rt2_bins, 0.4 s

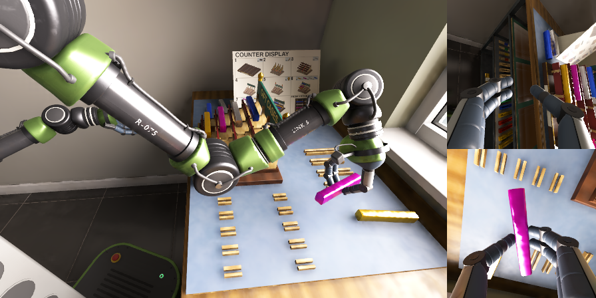R 313 -709 123, -3 3 -100, 69 72 0, 18, tips 0 -17 145, 12 18 147, -12 19 146. L 416 -23 95, 68 -39 -62, 17 -74 65, 28, tips 0 23 146, 12 -22 147, -12 -22 146. Base. Camera -108 -528 523, 73 24 -64, 31 -95 1

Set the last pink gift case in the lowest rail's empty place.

0 92 171 152 126 134 185 248 128 128 128 128 128 128 128 128 128 128 128 128 128 128 128 198 128 128 128 128 128 128 128 128 128 128 128 128
